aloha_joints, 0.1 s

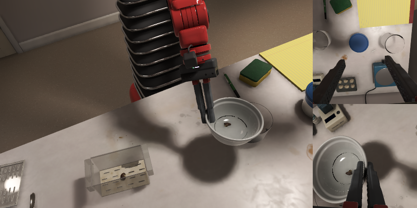R joints 12 6 -27 26 -51 -26 -163, 678 -157 124, 59 -10 -80, -54 -79 -30, 6. L joints 32 37 -17 2 12 -38 5, 700 223 349, 0 0 -100, 0 100 0, 80. Torso joints 719. Camera 989 -363 619, -63 17 -76, 38 92 -11
[0.556, 0.637, -0.299, 0.029, 0.205, -0.655, 0.093, 1.00, 0.212, 0.107, -0.479, 0.447, -0.887, -0.459, -2.844, 0.08, 0.719]

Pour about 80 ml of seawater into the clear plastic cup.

[0.559, 0.637, -0.301, 0.030, 0.206, -0.655, 0.094, 1.00, 0.179, 0.107, -0.480, 0.444, -0.876, -0.451, -2.880, 0.00, 0.719]
